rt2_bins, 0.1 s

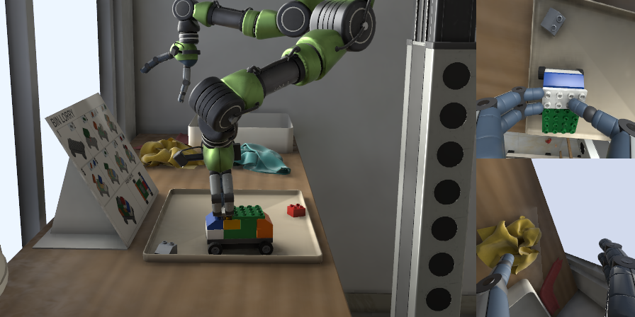R 623 -369 254, 58 -5 -81, 78 -25 57, 126, tips 0 -75 146, 12 74 147, -12 74 147. L 408 421 86, -6 -5 -100, 10 -99 4, 32, tips 0 25 129, 12 -24 131, -12 -24 131. Base. Camera 360 1599 453, 2 -98 -22, -100 -2 1

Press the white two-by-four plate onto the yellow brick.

0 128 128 128 128 128 128 0 128 128 128 128 128 128 128 128 128 128 128 127 128 128 128 220 128 128 128 128 128 128 128 128 128 128 128 128
